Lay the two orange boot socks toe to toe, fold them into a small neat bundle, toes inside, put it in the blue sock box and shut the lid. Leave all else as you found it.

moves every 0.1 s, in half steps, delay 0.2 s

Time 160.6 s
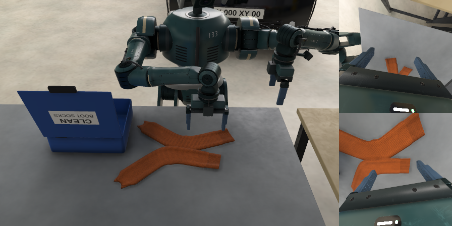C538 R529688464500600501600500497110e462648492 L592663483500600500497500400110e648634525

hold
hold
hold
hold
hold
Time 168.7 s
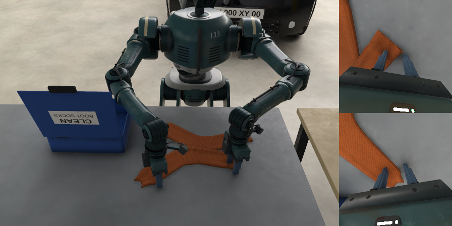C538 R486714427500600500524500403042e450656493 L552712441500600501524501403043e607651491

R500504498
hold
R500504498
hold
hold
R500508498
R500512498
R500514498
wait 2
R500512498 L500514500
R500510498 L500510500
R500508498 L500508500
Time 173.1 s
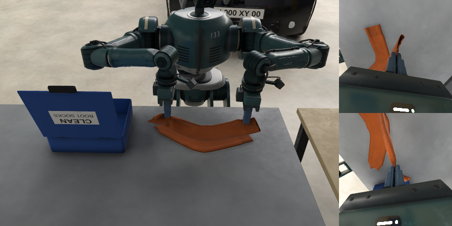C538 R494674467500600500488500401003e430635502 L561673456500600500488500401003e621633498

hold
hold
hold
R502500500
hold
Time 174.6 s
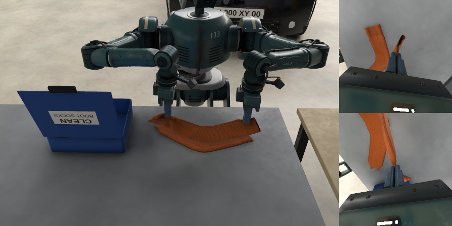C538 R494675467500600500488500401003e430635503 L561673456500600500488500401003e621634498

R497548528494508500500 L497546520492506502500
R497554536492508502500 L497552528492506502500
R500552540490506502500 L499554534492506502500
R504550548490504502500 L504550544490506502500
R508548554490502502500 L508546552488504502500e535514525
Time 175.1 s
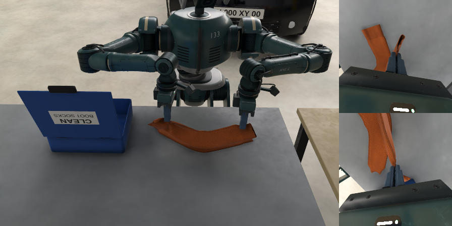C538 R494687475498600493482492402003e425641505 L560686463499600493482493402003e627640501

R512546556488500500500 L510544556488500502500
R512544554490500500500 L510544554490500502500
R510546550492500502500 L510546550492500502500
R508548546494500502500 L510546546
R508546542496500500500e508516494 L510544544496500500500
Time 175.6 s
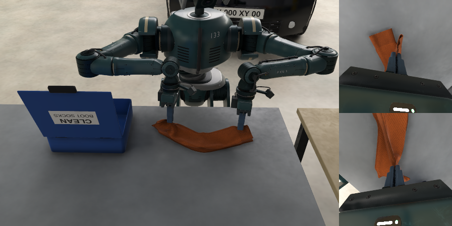C538 R496700490497598483481483403003e423646506 L563698477497598483481482403003e636645508

R507542536498500500500 L507542538496500500500
R507532528498500500500 L505532528
R505520518 L503520518
R500508508 L502508508
R500504502500500500525 L500502502498500500525
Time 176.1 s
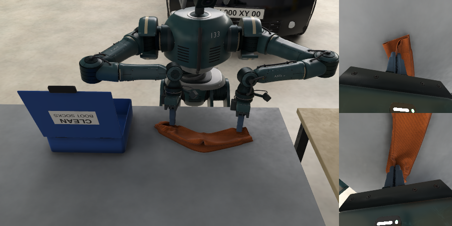C538 R498710498496598480481480404003e425650504 L564708485496598480481480404003e639650511

L500500500
R500500500
hold
hold
hold
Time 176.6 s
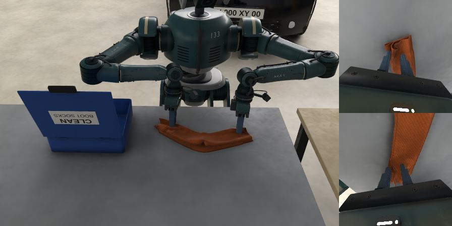C538 R498710499496598480481480404028e425651504 L564708486496598479481479404028e640650511

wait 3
R500498500 L500498500
R500486504502500500500 L500486502504500500500
R500472508504502500503 L502472506506502500500
R500456512508510496500 L506454512508506498500
R500446512512520494507 L515442513512512496506
R496456508514536489500 L520448507512524496500
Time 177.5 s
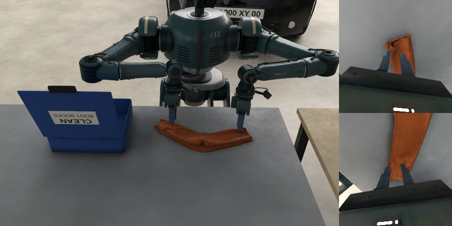C538 R498704500497599483478483404031e425648505 L565702487497599484479483404028e640647512

R494470502511552486507 L526460501510534496506
R494480500509560486500 L532468497508538496500
R492484498509564486507e479494519 L534470495508540496505
R492486496509564486500 L534472495508540496500e515484519
R492486496509564486505 L532472497508542496500
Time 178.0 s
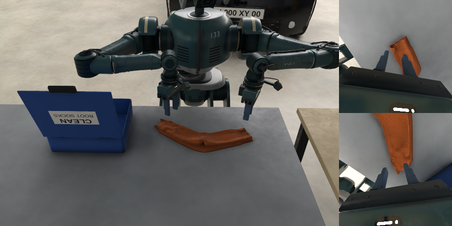C538 R497696501504600493434498425051e420645509 L573691488498600494451494413042e644643516

R492488498509566486500 L536474497506542496500
R490494498509566486500 L540480494504544496500
R490504496510564488500 L544486494502544498500
R488510496510564488500 L546492494500546498503
R488512496508564488500 L548496494500544500500
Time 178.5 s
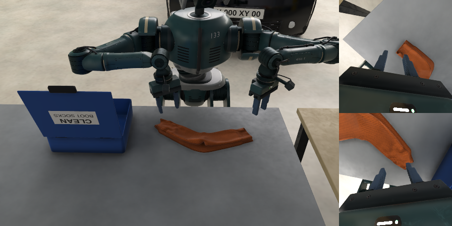C538 R494694500514599497403513477056e413647515 L583685487500600500420500440042e648641522

R488510496508560490500e481504525 L544496494500542500500
R492508496506544494500e487500515 L534498497500532500500
R494506498504528496500e492500510 L522500497500520500500
L510500500
hold
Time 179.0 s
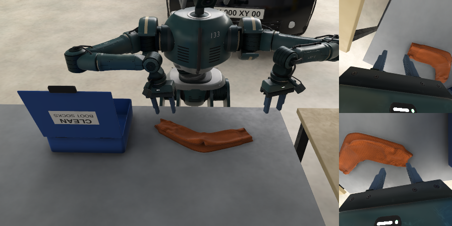C538 R492696500520598495405521525056e408648521 L593684486500600500405500469045e652643529

R500500500500500500500
hold
R500504500
R496520504
R492540508
R490558510
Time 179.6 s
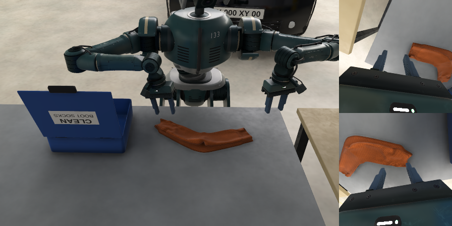C538 R491698500520598495406521526056e407649521 L593684486500600500405500469045e653643529

R490564510
R494552506
R500534502500500500493
R504520498
R506510498500500500483
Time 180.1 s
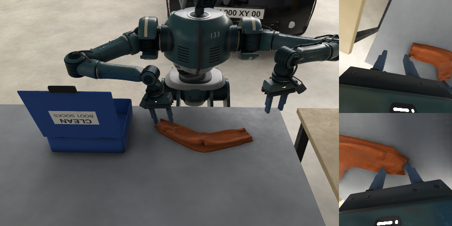C538 R489712502520598495406521526052e406656524 L593684486500600500405500469045e653643529

R514510495
R520508493498500498490 L500500498500502500500
R522510493498500496490
R522510493500500496490
R520510493500500496490
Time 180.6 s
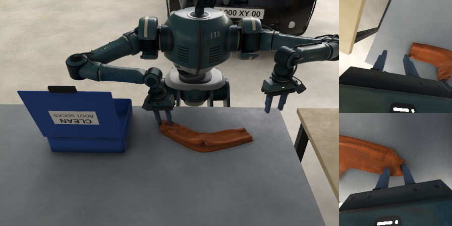C538 R492713502519598495405519526028e408657521 L593684486500600500405500470045e653643529

R516510493498500496490
R510508496498500496490
R508508498500500496492
R504506498500500498495
hold
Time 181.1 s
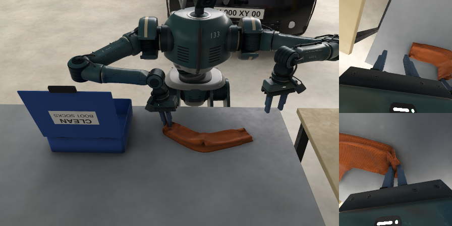C538 R494713501520598495405520525009e410657519 L593684486500600500405500470045e653643529

hold
R500506500
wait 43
R502504500
R508492500502500506500
R514474495502500512490e535474461
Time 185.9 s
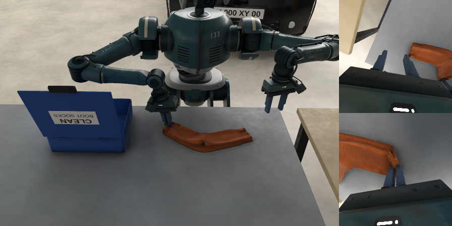C538 R495713501520598495406521525006e410657519 L593684486500600500405500470045e653643529

R524450493505500520500e552462442
R528436493507500524500e570454435
R526442495507500520500e562460448 L500502500
R518458495505500516500
R510478498
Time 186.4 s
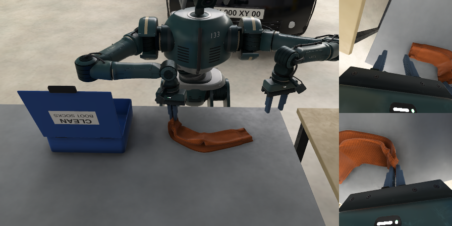C538 R501701499504600499403504526005e424648505 L593684486500600500405500470045e653643529

hold
hold
hold
R508492496500504500500
R520482491500506500500
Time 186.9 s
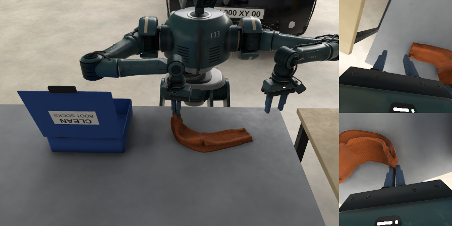C538 R502698499500600500403500526005e427646503 L593684486500600500405500470045e653643529

R537468485500506500500
R555458480500508500500
R569462475
R575474475500504500500
R579492473500502500500
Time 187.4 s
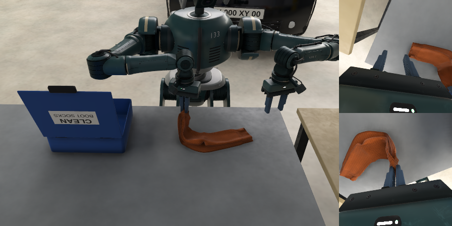C538 R514690494500600500405500531005e439642497 L593684486500600500405500470045e653643529

R579510473
R573530475
R565546478
R553552482
R542554486
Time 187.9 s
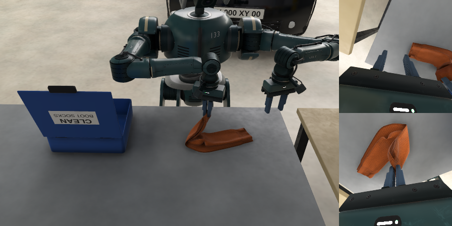C538 R534694487500600500405500532005e459643491 L593684486500600500405500470045e653643529

R532552489
R524548491
R518534493
R510520496
R504510500
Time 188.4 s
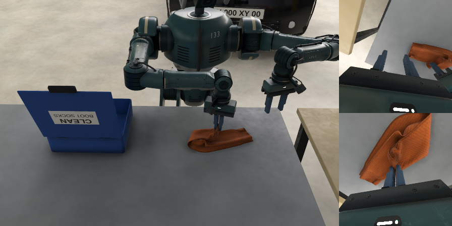C538 R543707484500600500405500532005e468650491 L593684486500600500405500470045e653643529

R500504500500500500521
hold
hold
hold
R502500500
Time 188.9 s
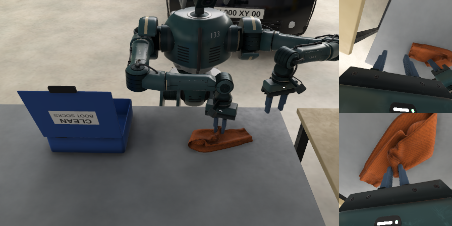C538 R543708484500600500405500532026e468650491 L593684486500600500405500470045e653643529

R508500500
R516502499
R530504501
R538504501
R534504501
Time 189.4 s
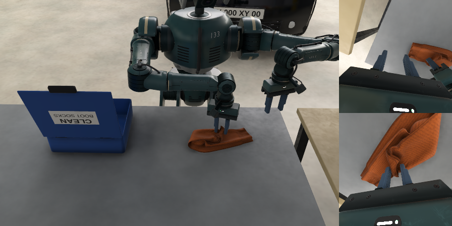C538 R547709484500600500405500532026e472651491 L593684486500600500405500470045e653643529

R522502499
R510502500
hold
R500500500
hold
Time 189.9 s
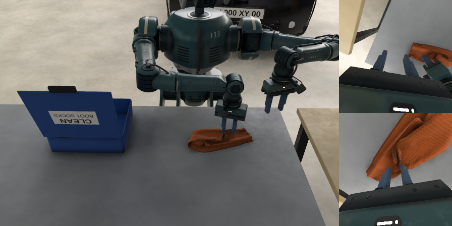C538 R552709484500600500405500532026e477651491 L593684486500600500405500470045e653643529

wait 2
R500486500
R498468500500500500508
R490444498500502500500 L498502500
R480430497500506500522 L492504500
R458436490500514500500 L480510499498498502500
R435450480500524500527 L468518497498498506500
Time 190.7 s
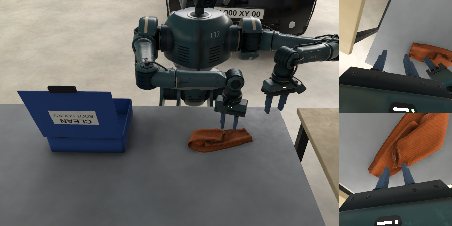C538 R551700484500600500406500533038e475645491 L593684486500600500405500470045e652643529

R419462477502530500500 L460524498498498508500
R409470475502534500531 L456526498496498508500
R407474473500536500500 L454526498496498508500
R407474473500536500529 L454526496498498508500
R407474475500534502500 L458526498498498508500
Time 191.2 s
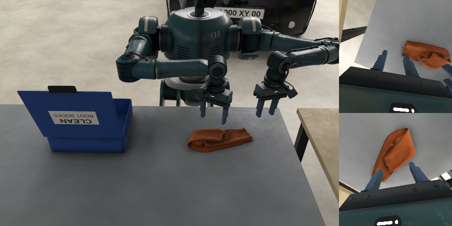C538 R530688478501600500417501556082e454640492 L583690485494600498405494468045e650645524

R407476473500534502515 L462526497498498506500e489502482
R405482474500536500500 L472526499
R403486474502536500500 L482528499498500502500
R403490472502536500500 L488528498
R405490472500534500500 L490528498
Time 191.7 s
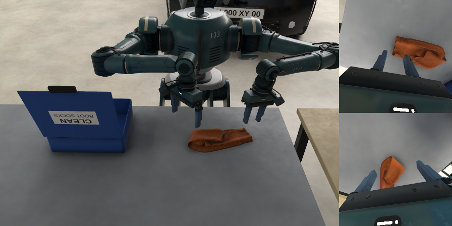C538 R504682471500600500441500581110e434639500 L573697484489599496406489467045e646647519

R403492472500534502500 L492528498
R405492474500534502500 L492528500
R417492477500530500500 L492530500
R433494481500524500500 L494530500
R459496488500516502500 L498530500
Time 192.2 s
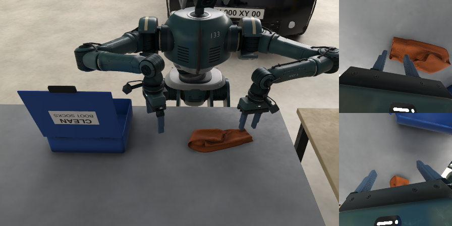C538 R478680464500600500470500595110e419639510 L571705484489599496406488468045e645650517

R482498495 L500528500
R496500500500502500500 L500522500
R500500500 L500514500
R500500500 L500506500
hold
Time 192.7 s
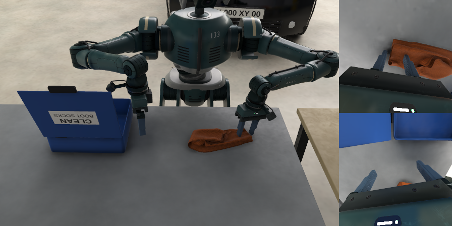C538 R471679461500600500480500598110e417639511 L570712484489599496406488468045e644653517

hold
L498506500502500502492
L496506498502500502477
L490506496500500502500
L486506497500500502490
L488506496500500502490
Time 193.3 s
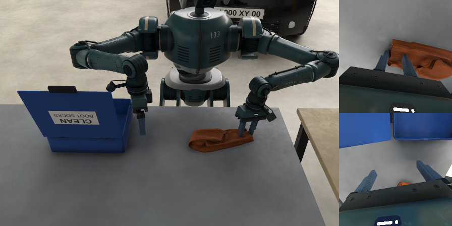C538 R471679462500600500480500598110e417639511 L570712484489599496406489467028e644653516

L492506498500500502490
L496506498500500500491
L500506500500500500493
L502506502500500500495
hold
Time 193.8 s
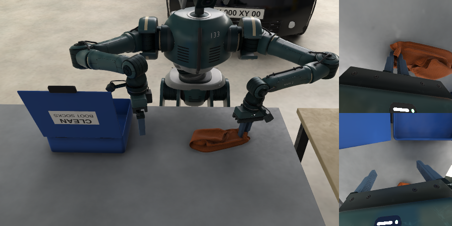C538 R470679461500600500480500598110e417639511 L567712483488599496406488467008e643653515

hold
L502504502502500498500
L496492500504500496500
L488472496504500492500
L478448491504500488500
Re500500500 L472434489503500486500e456460456
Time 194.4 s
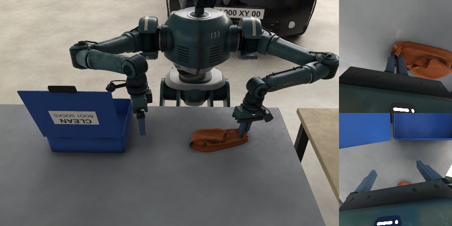C538 R471679461500600500480500598110e417639511 L567711483490599497406489467007e641652512

L476440491504500488500
L484458495504500492500
L492478498502500496500
hold
hold
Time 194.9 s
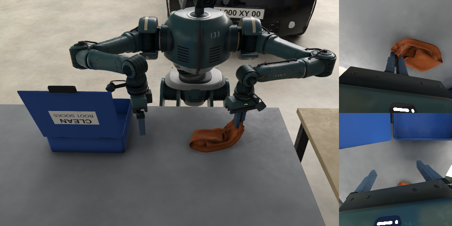C538 R471679461500600500480500598110e417639511 L561697481500600500406500467006e632645504

hold
L490494500500502498500
L478486501500504498500
L458474502502508496500
L442468500502512494500
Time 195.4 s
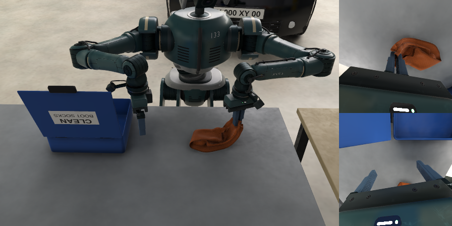C538 R471679461500600500480500598110e417639511 L559695481501600500405501468006e630644502

L430474497502516492500
L426486495502518490500
L426502493502518490500e411486465
Re500490502 L430518493502518490500
L440532494502516490500
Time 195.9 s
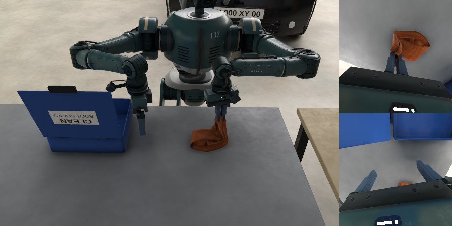C538 R471679461500600500480500598110e417639511 L540690480509600501402509482006e608639492

L452542496502514492500
L462544495500512496500
L472542497500508496500
L482530499500506498500
L490520498500504500500
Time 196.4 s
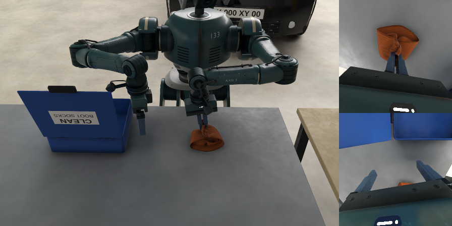C538 R471679461500600500480500598110e417638512 L527701478517599501402517495006e592644488

L496510500
L498502500500500500520
hold
hold
hold
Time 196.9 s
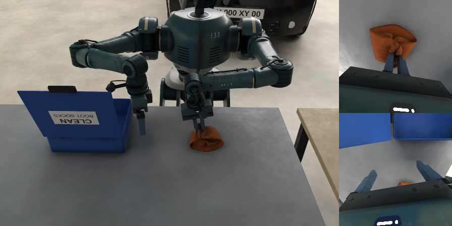C538 R471679461500600500480500598110e417638512 L526703478517598501402517496020e590645488

hold
L494502500
L488502498
L478504499
L472506499
